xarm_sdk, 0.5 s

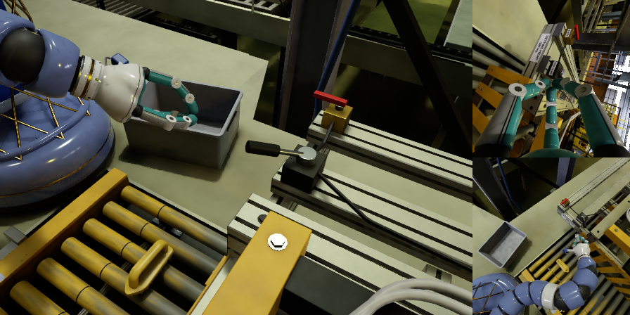R 829 -80 582, 60 60 -53, 68 -3 73, 4, tips 0 -10 147, 9 5 147, -8 5 147. Camera 1136 -443 935, -36 63 -69, 86 52 2
arm.set_servo_cartesian([828.8, -79.6, 582.0, 125.9, -25.2, 118.0])
arm.set_gripper_position(25)
arm.move_thumb(0.0, -10.1, 146.6)
arm.move_index(8.7, 5.4, 146.7)
arm.move_middle(-8.5, 5.1, 146.7)

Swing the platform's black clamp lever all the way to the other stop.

arm.set_servo_cartesian([930.6, -90.5, 549.9, 125.8, -25.0, 117.7])
arm.set_gripper_position(23)
arm.move_thumb(0.0, -10.2, 147.3)
arm.move_index(8.3, 5.3, 146.5)
arm.move_middle(-8.2, 5.0, 146.5)
